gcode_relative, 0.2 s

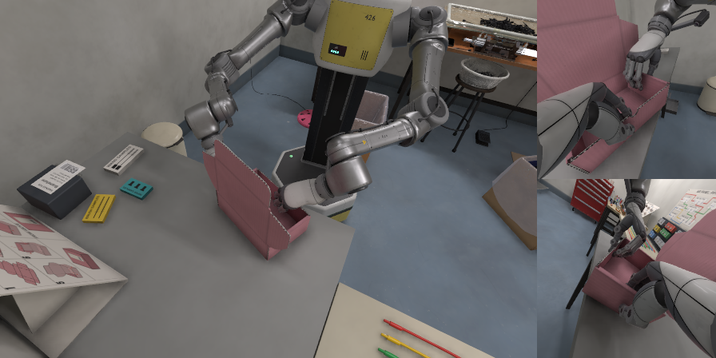R 760 -197 837, 7 12 -99, 50 86 14, 14, tips 17 42 131, 25 72 134, 6 73 135, -11 73 132. L 753 -41 847, -31 -28 -91, -63 78 -3, 0, tips 18 -44 133, 26 -61 135, 6 -55 134, -11 -54 131. Base. Camera 1254 47 1484, -65 -19 -74, -34 94 6

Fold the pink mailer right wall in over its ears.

T1 G91 G1 X-1.1 Y-0.3 Z-0.9 A6.9 B-4.0 C-0.4 S0.2
T1 M100 (thumb) -0.2 -1.1 0.1
T1 M100 (index) 0.0 -1.6 -1.1
T1 M100 (ring) 0.1 -0.7 -1.0
